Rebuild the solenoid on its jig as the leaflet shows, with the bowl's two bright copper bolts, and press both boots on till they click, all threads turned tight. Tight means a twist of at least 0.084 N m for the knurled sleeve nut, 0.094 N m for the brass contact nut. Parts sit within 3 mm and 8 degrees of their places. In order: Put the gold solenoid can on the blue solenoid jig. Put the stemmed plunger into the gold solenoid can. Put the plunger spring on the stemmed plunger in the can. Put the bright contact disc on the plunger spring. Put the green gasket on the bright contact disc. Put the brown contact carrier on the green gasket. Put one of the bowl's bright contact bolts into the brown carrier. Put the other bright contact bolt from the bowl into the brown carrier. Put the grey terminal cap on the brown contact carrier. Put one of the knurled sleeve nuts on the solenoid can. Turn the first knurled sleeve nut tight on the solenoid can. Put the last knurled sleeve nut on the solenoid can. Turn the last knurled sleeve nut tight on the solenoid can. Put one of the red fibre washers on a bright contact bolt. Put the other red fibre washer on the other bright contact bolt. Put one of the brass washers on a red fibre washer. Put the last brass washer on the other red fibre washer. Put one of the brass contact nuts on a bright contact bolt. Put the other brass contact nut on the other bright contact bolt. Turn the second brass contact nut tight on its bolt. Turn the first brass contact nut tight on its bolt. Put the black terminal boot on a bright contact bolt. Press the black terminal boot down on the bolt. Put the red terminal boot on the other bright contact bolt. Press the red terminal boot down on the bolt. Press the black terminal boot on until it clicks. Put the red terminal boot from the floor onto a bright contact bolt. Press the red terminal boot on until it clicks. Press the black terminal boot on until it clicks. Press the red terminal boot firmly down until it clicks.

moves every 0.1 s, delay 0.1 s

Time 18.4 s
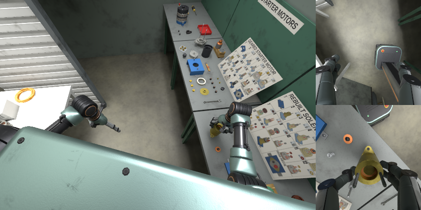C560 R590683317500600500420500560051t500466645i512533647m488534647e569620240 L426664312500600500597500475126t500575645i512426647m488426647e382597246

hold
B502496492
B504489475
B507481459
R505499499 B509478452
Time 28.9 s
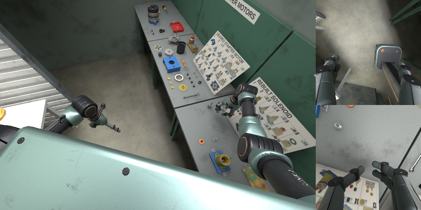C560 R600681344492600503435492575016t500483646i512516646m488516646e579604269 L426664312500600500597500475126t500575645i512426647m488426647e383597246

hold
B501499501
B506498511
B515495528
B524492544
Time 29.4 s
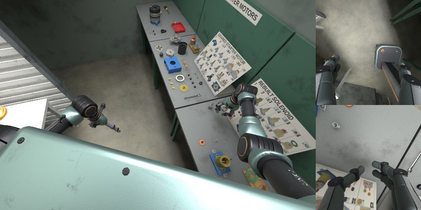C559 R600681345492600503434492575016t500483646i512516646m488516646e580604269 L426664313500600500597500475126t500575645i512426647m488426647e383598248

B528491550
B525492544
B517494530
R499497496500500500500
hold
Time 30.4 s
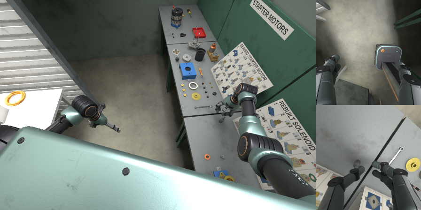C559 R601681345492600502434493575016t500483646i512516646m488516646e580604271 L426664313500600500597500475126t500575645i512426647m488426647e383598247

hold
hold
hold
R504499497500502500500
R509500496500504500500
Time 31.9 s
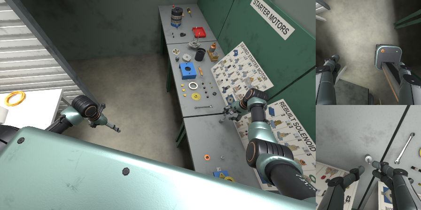C560 R612683338492600504447492585016t500483646i512516646m488516646e585605265 L426664312500600500597500475126t500575645i512426647m488426647e383597246

hold
L500499499
R499502500
R498507502499501500500
R498511502
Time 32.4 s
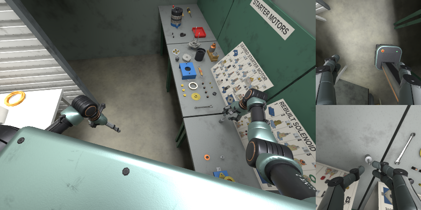C560 R611684339492600504448492585016t500483646i512516646m488516646e585604265 L426664313500600500597500475126t500575645i512426647m488426647e383597246

R499513501
R500512500
R500508499
R500504499
R499501498
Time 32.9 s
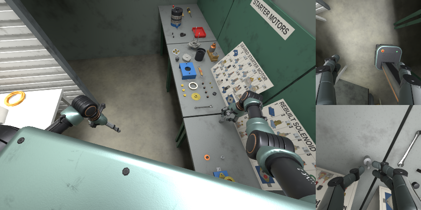C560 R611690339492600503448493585016t500483646i512516646m488516646e585600271 L426664312500600500597500475126t500575645i512426647m488426647e383597246

hold
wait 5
Rt500505500i500495500m500495500
hold
Rt500506500
Rt500505500i500495500m500495500
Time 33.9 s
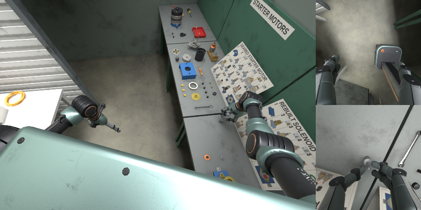C560 R611690339492600503448493585010t500486646i512513647m488513647e585600271 L426664312500600500597500475126t500575645i512426647m488426647e383597246

Rt500505500i500495500m500495500
Rt500505500i500495500m500495500
Rt500501500i500499500m500495500
Rt500503499i500498499m500499500
Rt500505497i500496498m500499499
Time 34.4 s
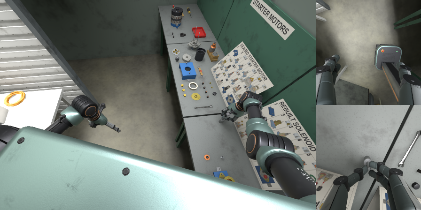C560 R611690339492600503448493585000t500491646i512510647m488507647e585600271 L426664313500600500597500475126t500575645i512426647m488426647e383597246

hold
Rt500506498i500494498m500498499
hold
Rt500504499
hold
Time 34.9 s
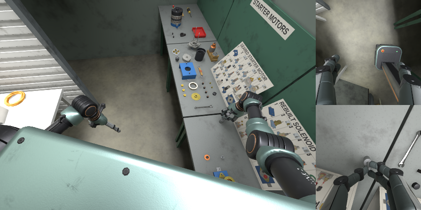C560 R611690339492600503448493585000t500493646i512510647m488505646e585600271 L426664312500600500597500475126t500575645i512426647m488426647e383597246

hold
R499496495
R498492490
R496486483500501500500
R494481477500502501500
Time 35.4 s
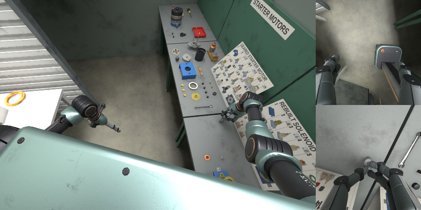C560 R610688336492600503448493585000t500492646i512510647m488505645e584606263 L426664312500600500597500475126t500575645i512426647m488426647e382597246

R493480475500502501500
R493481477500502500500
R495485483500502500500
R497490489
R499494495
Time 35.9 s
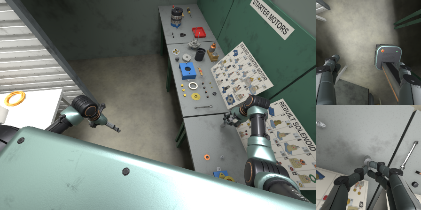C560 R607680326492600504452493587000t500492646i512510647m488504645e584614249 L426664313500600500597500475126t500575645i512426647m488426647e383598247

R499498498
hold
hold
R500498499
B495499500
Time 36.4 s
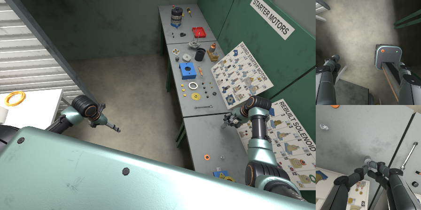C560 R606679325492600503452493587000t500492646i512510647m488504645e584614248 L426664313500600500597500475126t500575645i512426647m488426647e383598246

B484497500
B470495501
B458494502
B449492502
B443491502
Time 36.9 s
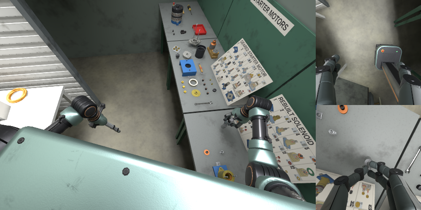C560 R606679323492600503451493587000t500492646i512510647m488504645e583614242 L426664311500600500597500475126t500575645i512426647m488426647e381596241

B442491502
B445491501
B450492501
B459493501
B472495501
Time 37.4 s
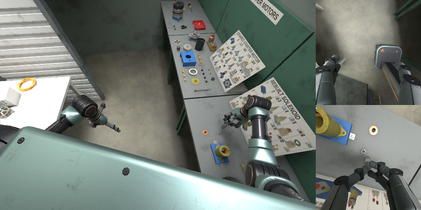C559 R607679326492600504452493587000t500492646i512510647m488504645e584614248 L426664313500600500597500475126t500575645i512426647m488426647e383598245

B486498501
hold
hold
hold
hold
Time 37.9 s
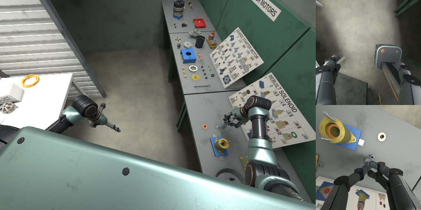C560 R607679325492600503452493587000t500492646i512510647m488504645e584614248 L426664313500600500597500475126t500575645i512426647m488426647e383598246

hold
hold
hold
hold
Ri500493497
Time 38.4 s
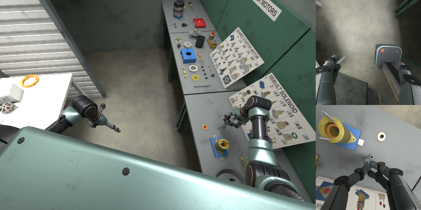C559 R606679325492600504452493587000t500492646i512510647m488504645e584614249 L426664313500600500597500475126t500575645i512426647m488426647e383597247

R500499500
R499495495500499500500
R498490489500498500500
R495482480501495500500
R491473471501492500500
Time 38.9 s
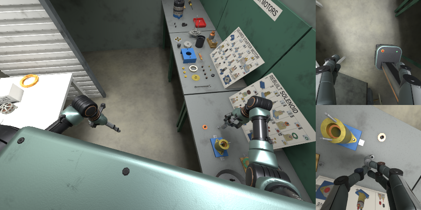C560 R606677323492600503450493586000t500492646i512510647m488504645e584615246 L426664312500600500597500475126t500575645i512426647m488426647e383597246

R489470462500491501500
R487475455500490501500
R486484455500490501500
R488493460500491501500
R492500473500494501500
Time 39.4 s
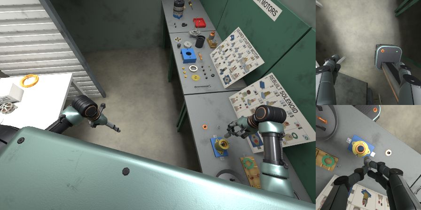C560 R599665301491600503435492576000t500492646i512510647m488504645e589617220 L426664313500600500597500475126t500575645i512426647m488426647e383598247

R496505486
R499505496
hold
hold
hold
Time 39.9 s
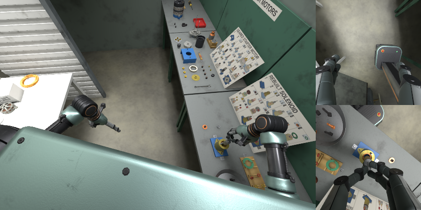C560 R598667296490599503432491573000t500492646i512510647m488504645e590616216 L426664313500600500597500475126t500575645i512426647m488426647e383598246

hold
hold
hold
hold
hold
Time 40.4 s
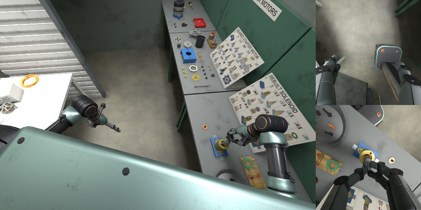C560 R598666296490599503432491573000t500492646i512510647m488504645e590616217 L426664313500600500597500475126t500575645i512426647m488426647e383598247

R499504499500500499500
R498510498500500498500
R498512498499500497500
R498510499
R499507499500500499500
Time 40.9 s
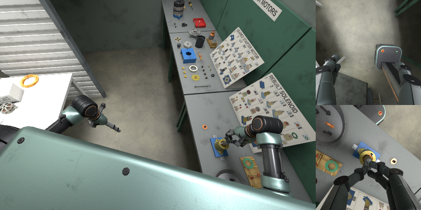C560 R597671296493600502432494573000t500492646i512510647m488504645e585618217 L426664313500600500597500475126t500575645i512426647m488426647e383598247

R500506499
R500508499
R500510499
R500513499
R500515499
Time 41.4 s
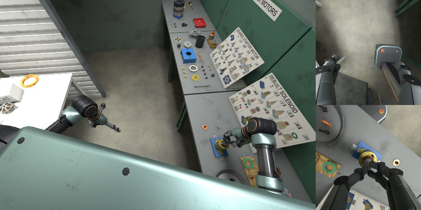C560 R597676296494600501432495573000t500492646i512510647m488504645e584619217 L426664313500600500597500475126t500575645i512426647m488426647e383598246

R500516499
R500515499
R500510499
R500506499
R500502499
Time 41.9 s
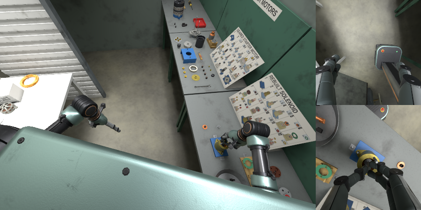C560 R597684296494600501432495573000t500492646i512510647m488504645e581620218 L426664313500600500597500475126t500575645i512426647m488426647e383598246

hold
hold
R500500499t500502499i500497499
Rt500499500i500499500
R500499499t500498500i500502500m500502500
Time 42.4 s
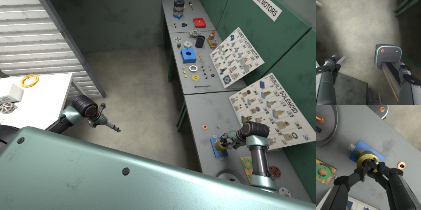C560 R597685296494600502432494573000t500491646i512510647m488504645e581620218 L426664313500600500597500475126t500575645i512426647m488426647e383598247

Rt500497500i500503500m500504501
Rt500497500i500504500m500505501
Rt500492500i500507500m500509501
Rt500491500i500504500m500511501
Rt500491499i500502499
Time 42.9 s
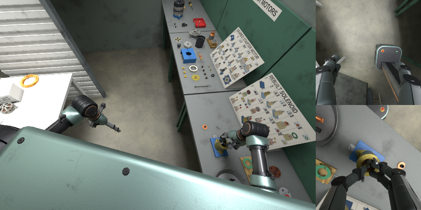C560 R597685296493600502432494573008t500488645i512515647m488510646e581620218 L426664313500600500597500475126t500575645i512426647m488426647e383598247

Rt500492500m500504500
Rt500493501
hold
hold
hold
R500495499t500492501i500504500m500504500
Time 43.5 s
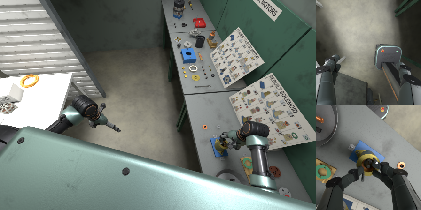C559 R597685296494600502432494573018t500481644i512516646m488516646e581620218 L426664313500600500597500475126t500575645i512426647m488426647e383598247

R500487499
R501475500t500498500
R501469504500501500500t500503500
R504485521500506499500t500504500
R507508538500511498500
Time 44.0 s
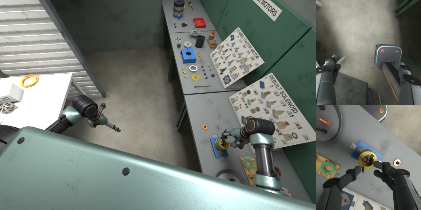C559 R597675298494600502433495574026t500477645i512520646m488520646e583619222 L426664313500600500597500475126t500575645i512426647m488426647e383598247

R508523546500513498500
R507529545500514498500
R507531540500513498500
R506529533501511498500
R505524525501509498500
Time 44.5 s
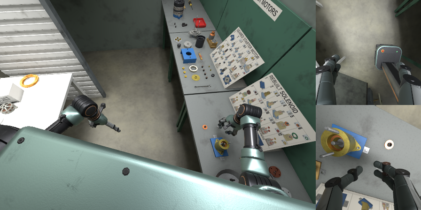C560 R602689321498600502453497588024t500478645i512520646m488520646e578616247 L426664313500600500597500475126t500575645i512426647m488426647e383598246

R504518517501507499500
R502513509
R501509503
hold
R500500499
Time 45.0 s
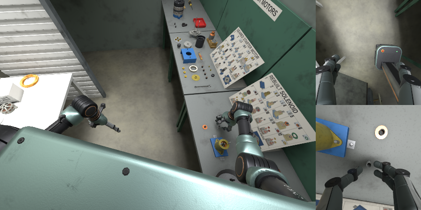C560 R603697328499600503460497592024t500478645i512520646m488520646e578613256 L426664312500600500597500475126t500575645i512426647m488426647e383597246

hold
hold
hold
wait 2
R500505498
R500510498
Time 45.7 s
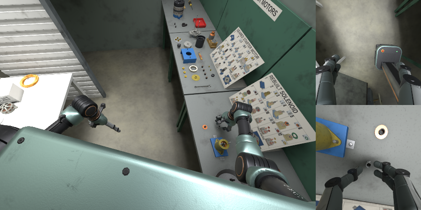C560 R603697328499600503460497592024t500478645i512520646m488520646e578613256 L426664313500600500597500475126t500575645i512426647m488426647e383598246

R500512499
R500512499
R500509499
R500506499
hold
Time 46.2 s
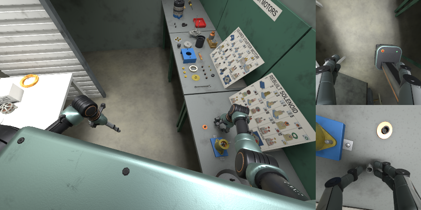C560 R603704328499600503460497592024t500478645i512520646m488520646e578611259 L426664313500600500597500475126t500575645i512426647m488426647e383597246

hold
hold
hold
Rt500505500i500495500m500496500
hold
Rm500496500
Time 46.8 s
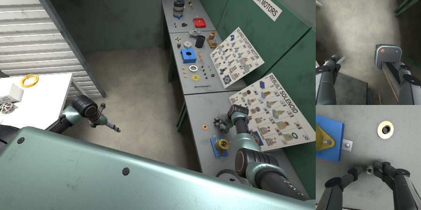C560 R603704328499600503460497592023t500479645i512519646m488520646e578611259 L426664313500600500597500475126t500575645i512426647m488426647e383597246

Rt500505500i500495500m500496500
Ri500495500m500496500
Rt500505500i500495500m500496500
Rt500505500i500495500m500496500
Rt500499500i500501500m500495500
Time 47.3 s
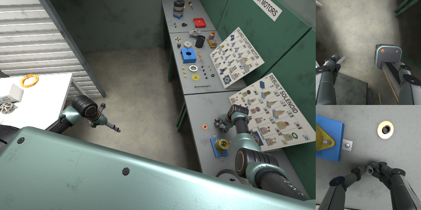C560 R603704328499600503460497592009t500487646i512512647m488513646e578611259 L426664313500600500597500475126t500575645i512426647m488426647e383598246

Rt500502499i500498499m500499500
Rt500506497i500495498m500497498
Rt500506498i500496499m500499499
Ri500496499m500498499
Rm500497499
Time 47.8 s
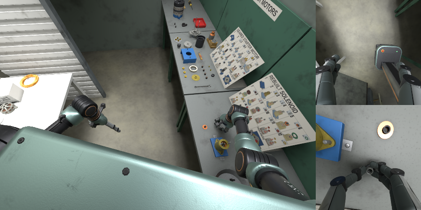C560 R603704328499600503460497592007t500488645i512511647m488512646e578611259 L426664313500600500597500475126t500575645i512426647m488426647e383598246

hold
hold
R500494499
R500488497500501500500i500495498
R498481488t500505498
R496474478500501500500
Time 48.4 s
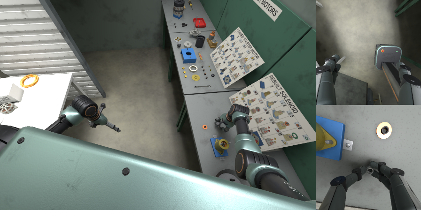C560 R603701327499600503461497592007t500488645i512511647m488512646e577614254 L426664312500600500597500475126t500575645i512426647m488426647e383597246

R495469470500502500500m500496499
R494465466500503500500t500506498i500495498m500495498
R493463464500503500500
R493464464500502500500
R493467465500502500500m500496499
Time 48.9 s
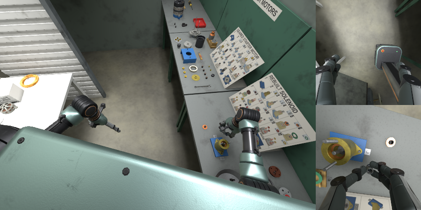C560 R599683311500600504465497594006t500488645i512511647m488512646e578620230 L426664313500600500597500475126t500575645i512426647m488426647e383598247

R493472467500502501500
R494483471500502501500
R495494475
R497502483
R499505493
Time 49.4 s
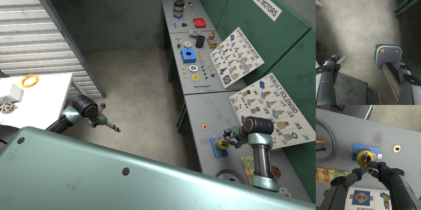C559 R596673295500600504467496594006t500488645i512511647m488512646e581620215 L426664313500600500597500475126t500575645i512426647m488426647e383598247

R500504498
hold
hold
hold
hold
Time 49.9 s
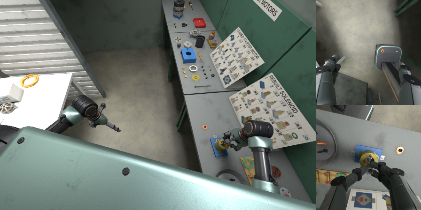C560 R596675294499600504467496594006t500488645i512511647m488512646e581620214 L426664313500600500597500475126t500575645i512426647m488426647e383598247

hold
hold
R500505499
R500510499
R500512499
R500511499501500499500
